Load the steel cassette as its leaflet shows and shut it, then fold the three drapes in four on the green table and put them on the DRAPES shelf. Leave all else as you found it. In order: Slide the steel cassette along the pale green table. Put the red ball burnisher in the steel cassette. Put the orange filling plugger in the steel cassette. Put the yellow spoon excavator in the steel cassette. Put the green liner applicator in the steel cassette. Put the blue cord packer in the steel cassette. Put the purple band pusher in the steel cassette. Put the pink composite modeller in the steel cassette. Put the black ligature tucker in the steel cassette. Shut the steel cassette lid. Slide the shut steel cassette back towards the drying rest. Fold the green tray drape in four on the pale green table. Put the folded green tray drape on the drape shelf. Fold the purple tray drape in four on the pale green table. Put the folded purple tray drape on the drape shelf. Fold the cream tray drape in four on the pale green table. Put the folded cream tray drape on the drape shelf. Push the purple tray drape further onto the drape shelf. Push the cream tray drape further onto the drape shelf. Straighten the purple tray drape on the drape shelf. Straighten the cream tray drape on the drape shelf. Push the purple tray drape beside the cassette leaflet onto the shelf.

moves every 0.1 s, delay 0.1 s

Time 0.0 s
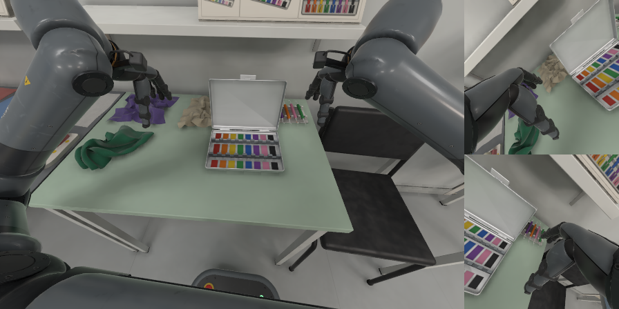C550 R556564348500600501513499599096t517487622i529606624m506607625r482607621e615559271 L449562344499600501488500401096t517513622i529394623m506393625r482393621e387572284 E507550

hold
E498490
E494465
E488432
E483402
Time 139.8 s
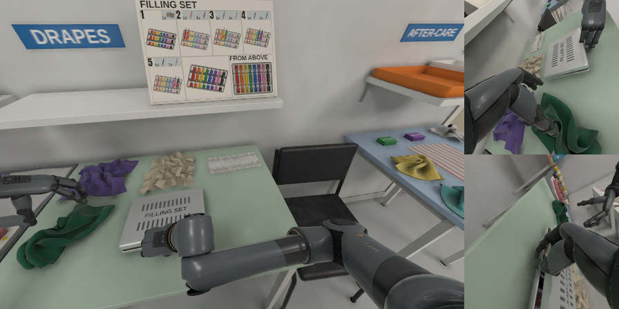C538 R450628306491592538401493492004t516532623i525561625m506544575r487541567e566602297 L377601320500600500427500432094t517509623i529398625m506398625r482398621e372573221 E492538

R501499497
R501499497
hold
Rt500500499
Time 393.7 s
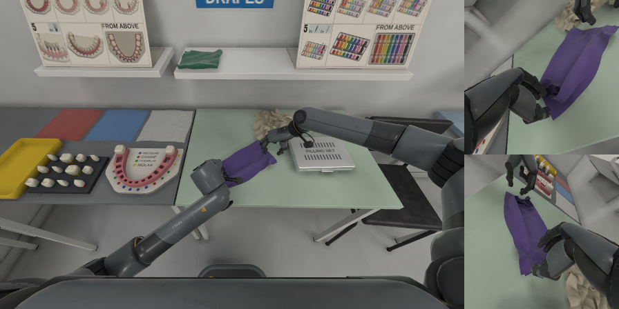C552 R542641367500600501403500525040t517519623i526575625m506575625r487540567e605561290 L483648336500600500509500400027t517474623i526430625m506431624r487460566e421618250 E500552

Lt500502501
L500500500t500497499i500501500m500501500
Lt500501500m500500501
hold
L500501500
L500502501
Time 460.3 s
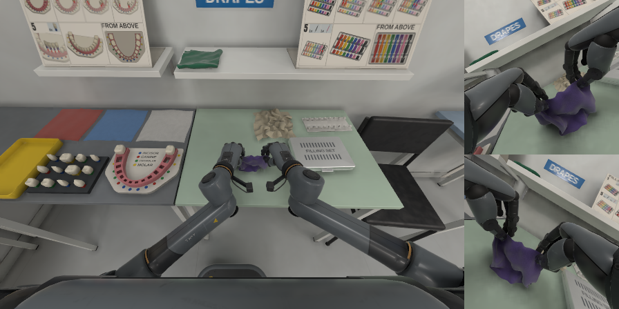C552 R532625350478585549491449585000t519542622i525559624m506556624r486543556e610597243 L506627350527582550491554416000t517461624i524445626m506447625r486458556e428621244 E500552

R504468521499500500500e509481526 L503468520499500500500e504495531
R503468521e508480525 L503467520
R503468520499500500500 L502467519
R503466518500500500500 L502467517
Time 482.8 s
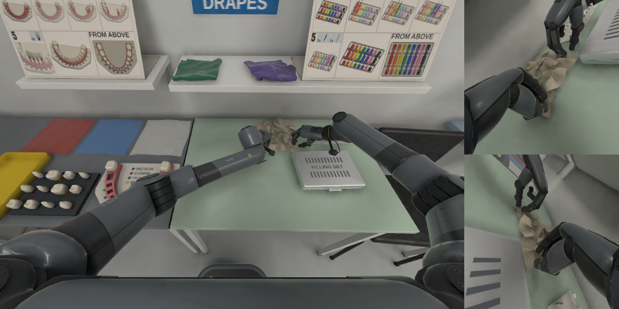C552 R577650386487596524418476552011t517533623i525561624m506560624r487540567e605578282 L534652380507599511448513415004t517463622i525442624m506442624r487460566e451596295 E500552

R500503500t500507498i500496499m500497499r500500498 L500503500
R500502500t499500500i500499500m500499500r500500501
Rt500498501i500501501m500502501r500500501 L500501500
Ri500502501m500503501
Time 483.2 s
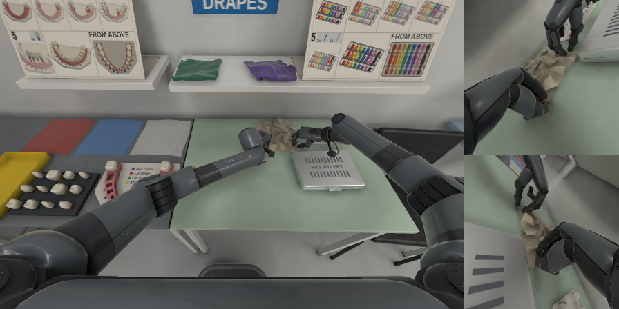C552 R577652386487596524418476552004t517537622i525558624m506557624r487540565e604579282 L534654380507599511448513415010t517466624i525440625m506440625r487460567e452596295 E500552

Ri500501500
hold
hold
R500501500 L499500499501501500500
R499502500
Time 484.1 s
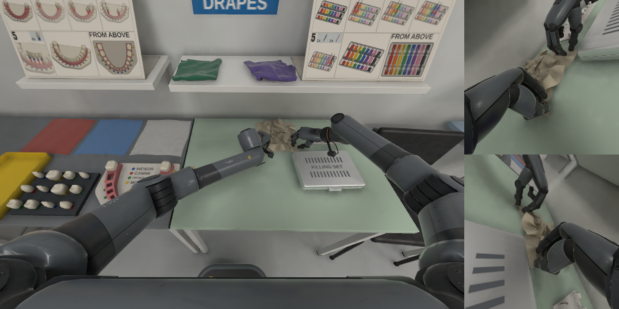C552 R577653386487596523417476551010t517533624i525560625m506560625r487540567e604579283 L533655380507599512448514416010t517466624i525440625m506440625r487460567e451597295 E500552

L500502500
L500503501
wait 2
Rt500498500i500502500m500502500 L499503500t500502500i500498500m500498500
R502502501 L498503498t500503500
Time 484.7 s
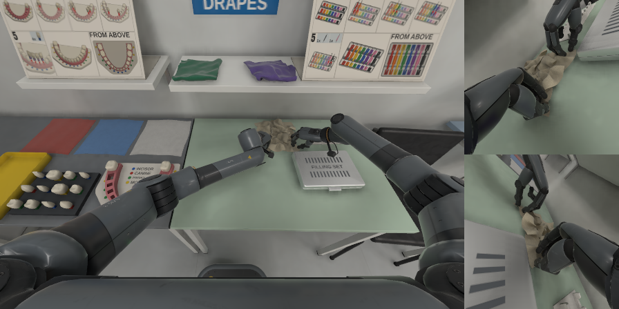C552 R577653387487596524418476551010t517534624i525560625m506560625r487540567e604580283 L534655380507599512448514416010t517466624i525440625m506440625r487460567e452597295 E500552

R503502502t500497500i500503500m500502500 L497502497500500499500t500504500i500498500m500498500
R504501502499500499500t500494500i500503500m500503500 L497502496500500500500t500507501i500497500m500497500
R504501502499500498500t499493500 L497503496499501501500t500507501
R504501502499499498500t500491500i500503500m500504500 L497503496498501501500t500509501i500496500m500496500
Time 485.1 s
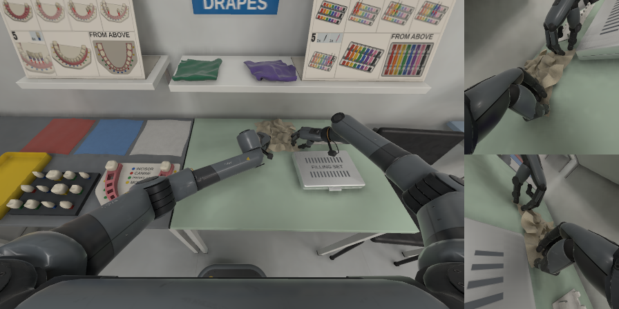C552 R578653387488597523417477552014t517532623i525563624m506563625r487540567e603579284 L533655379507599512447514416014t517468623i525437625m506437625r487460567e450598294 E500552

R503502502499499498500t499491501i500503500 L497503496498501501500t500510501i500498500m500498500
R503502502t500490501i500504500m500503500 L497504496498501501500t500512501i500496500m500496500
R504502501499500498500t499489501i500504500m500503500 L497504496498501501500i500498500m500498500
R504502501t499488501i500504500m500504500 L497504495t499512500i500496500m500496500
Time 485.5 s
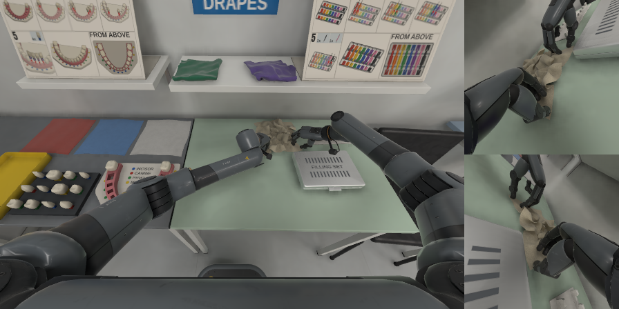C552 R580653388490597522416480551023t517527623i525567624m506567625r487540567e602579285 L532655377507599510446512417023t517473623i525433625m506433625r487460567e449598294 E500552

R504502502499499499500t499489501 L497504495499501501500
R504502502t500489501i500503500m500503500 L496504496499501501500t499512500i500496500m500496500
R503503502500499499500t500489501i500503500m500504500 L497504496499501501500t499510501i500497500m500497500
R504503501t500490500i500504500 L497504496499501501500t500510501i500496500m500496500
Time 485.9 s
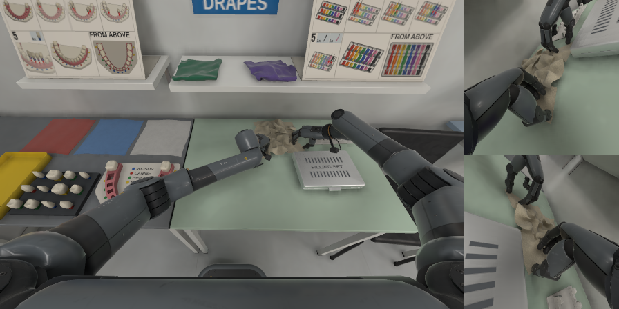C552 R581653388492597521416482550035t517520623i526571624m506571625r487540567e601578287 L531655376506599508444510417035t517481623i526429625m506429625r487460567e447598294 E500552

R504503500499499499500t499490500i500504500m500504500 L497504496499501501500t500510501i500496500m500496500
R505503501t499491500i500503500m500503500 L497504496499501501500t500509500i500496500m500496500
R504502502t500491500i500504500m500504500 L497504495499501501500t500509500i500497500m500497500
R504502501500500499500 L496504495499501501500t500508500i500497500m500497500
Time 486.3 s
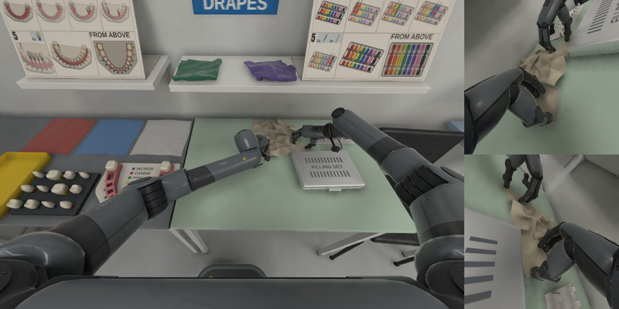C552 R582652389493598520415484550045t517514623i526575625m506576625r487540567e600578288 L530655374505600507443509418046t517487623i526424625m506424625r487460567e445598294 E500552

R504503501 L497504496t500506500
R503503501500499500500t500496501 Lt500503500
Rt500499501i500499500m500499500 Lt500502500
Rt500509500i500496500m500496499r500500499 Lt500501500
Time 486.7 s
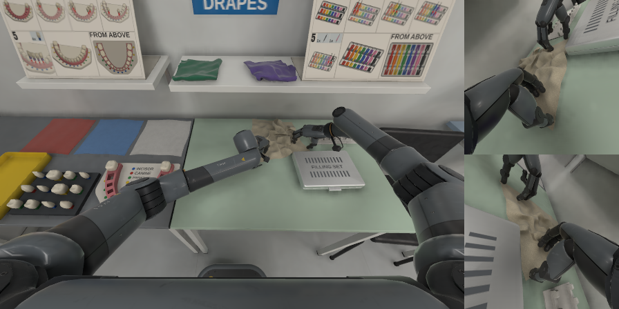C552 R583652389494598519414485549051t517510624i526578625m506578625r487540567e600578289 L530655372504600506442508419051t517490623i526422625m506422625r487460567e444599294 E500552

R501503500t500516498i500494499m500493498r500500497 Lt500500501
Rt501519497i499493499m500493498 Lt500499501
Rt501514498i500494499m500494499r500500497 Lt501498501
Rt500504500i500496500r500500497 Lt501496500
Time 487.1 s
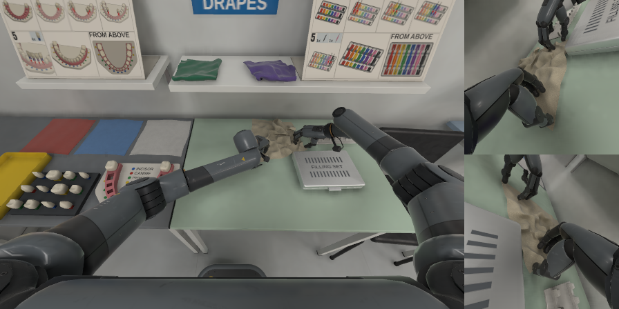C552 R583653389493598519414485549028t518526622i526571624m506571623r487540564e599578289 L529655372504600506442507419051t516490624i526422625m506422625r487460567e444598294 E500552

Rt499491502i500504501m500504502r500500502 Lt501495500
Rt499487502i501509501m500509502r500500504 Lt501495500
L499504500t501494500
Rt500492500
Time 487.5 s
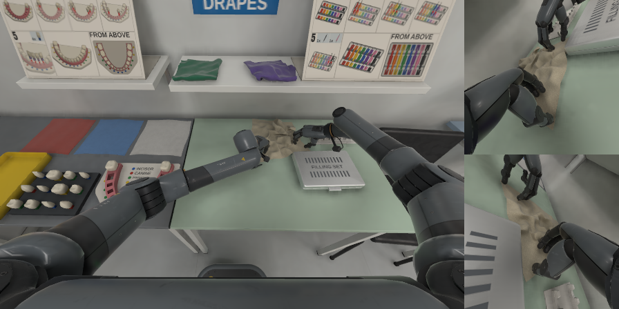C552 R583653389493598520414484549038t517521623i526575624m506575625r487540566e599578289 L529655372504600506442507419050t517489624i526422625m506422625r487460567e444598294 E500552

Rt500493500 Lt501493500
Lt501493499
Rt500495501
hold
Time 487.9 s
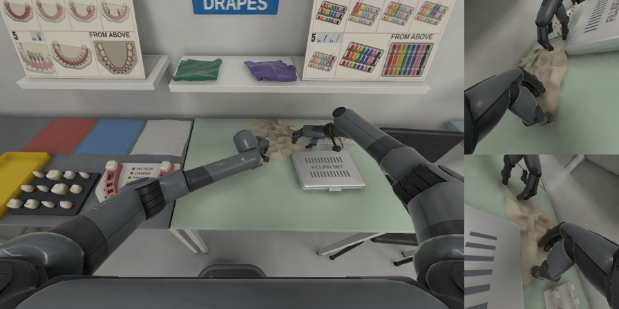C552 R583653389493598520414484549045t517516623i526578624m506578625r487540567e600578289 L529655372504600506442507419046t517484624i526422625m506422625r487460567e444599294 E500552

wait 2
Lt500498500
hold
Lt500499500
hold
Rt501497500
R500504501498501499500 L500504501499500500500t500500501
R500505502495502497500 L501504502498500501500
R500506502494501496500 L501504502498500501500
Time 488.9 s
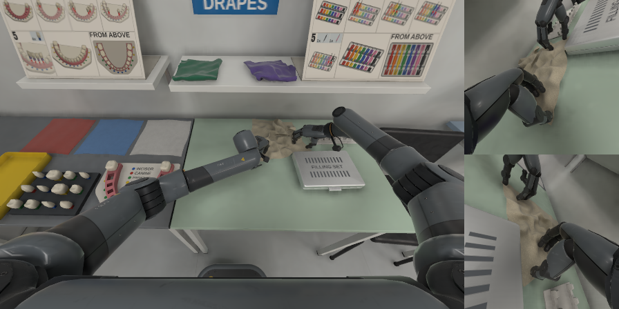C552 R583653389494598519414485550046t517515624i526578624m506578625r487540567e599578289 L529655372504600506442507419044t517483623i526422625m506422625r487460567e444598294 E500552

R500505502494501496500t501498500 L500505502498500501500t500501500
R500505501494501496500 L500506501497500502500
R500505501495500497500 L500506501
R500505501497500498500 L500505501499500501500
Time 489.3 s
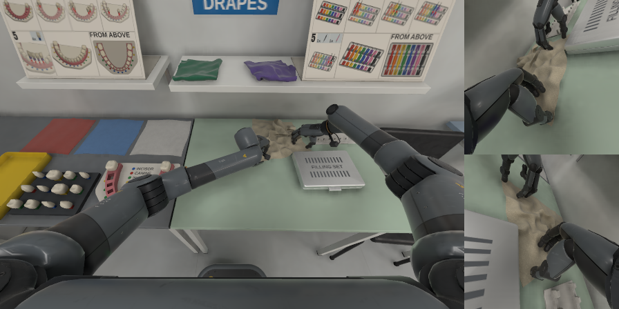C552 R583654390501600510415495552046t517515623i526578624m506578625r487540567e596576293 L530655373502600502442502419045t517484624i526422625m506422625r487460567e446597295 E500552

hold
hold
L499505500
Rt500499501
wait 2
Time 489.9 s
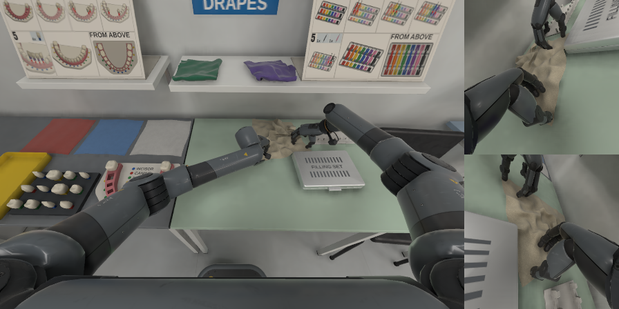C552 R583654390502600507415498552046t517515624i526578624m506578625r487540567e594576295 L530655373501600501442501419045t517484624i526422625m506422625r487460567e447596296 E500552

R501501501 Lt500501500
R501500500
R503500499t499500500
R506500498499500500500 L499505500
R507501498t499501499 Lt501501500
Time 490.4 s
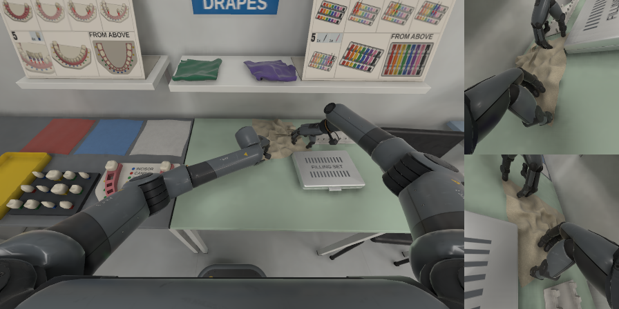C552 R583654389503600507415498552047t517514624i526578624m506578625r487540567e595575294 L530655373501600501442501419046t517484623i526422625m506422624r487460567e446596296 E500552

R505502500t500501499
R503502500
R502502500500500499500
hold
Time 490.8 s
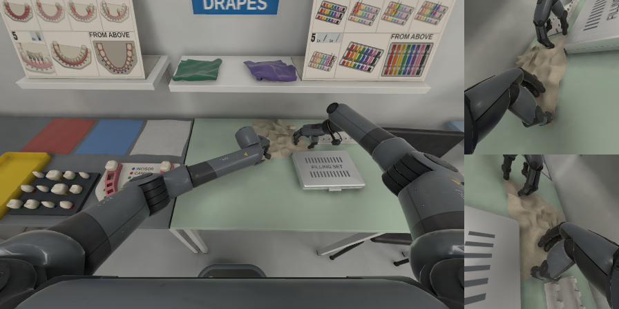C552 R586654389503600507415499552046t516515623i526578624m506578625r487540567e595575294 L530655373501600501442501419046t517485623i526422625m506422624r487460567e447596296 E500552

Lt500501501
Lm500499500
hold
R500503500 L500506500499500501500
R500504500 L500506500498499501500
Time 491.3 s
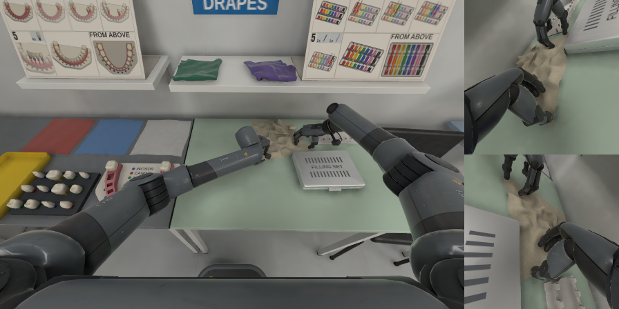C552 R586654389503600507415499552046t516515623i526578624m506578625r487540567e595575294 L530655373501600501442501419046t517484624i526422625m506421625r487460567e447596296 E500552

R501505500 L499506499t501501500
R501505500i500499501 L499506499
Lm500501500
R501506500
L499506500499500501500m500501501
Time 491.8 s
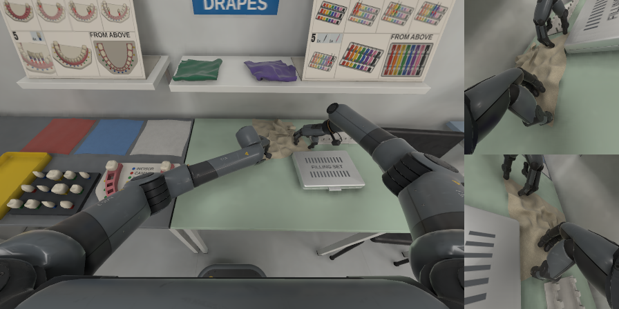C552 R586654389503600507415499552046t516515623i526578625m506578625r487540567e595576294 L530655373500600500442500418047t517485624i526422625m506421624r487460567e448596296 E500552

R501506500 L499507500
hold
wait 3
R501507500500500499500 L499507500499500500500
R501506500500500500500i500498500 L499507500500500500500t500499500
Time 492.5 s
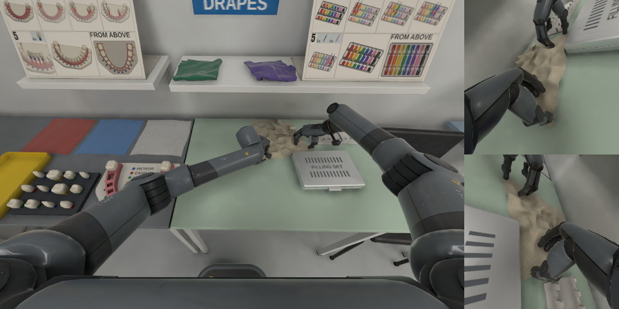C552 R586654389502600507415498552046t516515623i526578625m506578625r487540567e595576294 L530655373500600500442500418046t517485624i526422625m506422624r487460567e448596296 E500552

R500506501t501505500i500496499m500497499 L500507500t500493499i500503499m500503499r500500499
R499506501500500500500t501511499i499493499m500494499r500500497 L501507501t501487498i499507499m500506498r500500497
R499507502t502517497i499491498m500492498 L501506502500500500500t501483497i499508499m500508498
R498506502t502516498i499493499m500493499r500500497 L501506504t502483497i499507499m500506499r500500497
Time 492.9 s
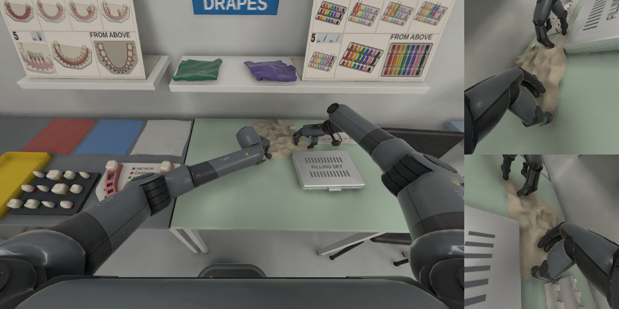C552 R586654389502600508415497552041t516517623i526574624m506575624r487540566e595576294 L530655373500600500442500418042t516484623i526425624m506425624r487460565e448596296 E500552

R497506502t501513498i500494499m500494499r500500497 Lt501488498i500506499m500505499r500500497
R498505501500500501500t500508499i500495500m500495500r500500497 L500505503500500499500t500493499i500505500m500505500r500500497
R499505501t500506499i500495500m500495500r500500497 L500505502t500495500i500505500m500505500r500500497
R499505501t500505499i500494500m500495499r500500497 L500506502501500500500t500495500i500505500m500504500r500500497
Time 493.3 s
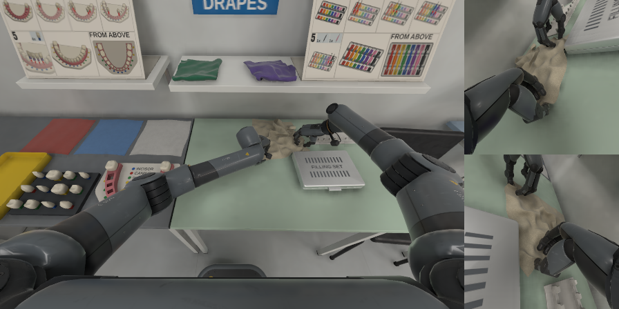C552 R585654390501600508415496552016t518534621i525566623m506567623r487540562e594576294 L531656374502600501442502419017t518466621i525433623m506432622r487460562e448596296 E500552

R500505501500500500500 Lt500495500i500505500m500504500
Rt500500501m500498500r500501497 Lt500498500m500503500r500499498
Rt500496501i500499500m500500501 L499506501499499501500t500501501r500499498
Rt500495502i500500501m500501502 Lt499504502i500500501m500501501
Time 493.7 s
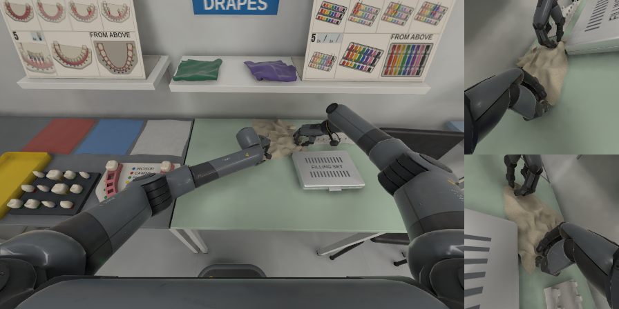C552 R584654390500600509415495552007t518538620i525562623m506562622r487541559e594577295 L531656374502600503442504419007t518461621i525438623m506437623r487459559e449596296 E500552

Rt500495502r500501500 Lt499505502m500499501r500499499
Rt499495502m500501501r500500502 Lr500499501
Rr500500503 Lm500500501r500500503
R502506500r500499504 Lt499506502
R502506500500500500500 Lr500501503
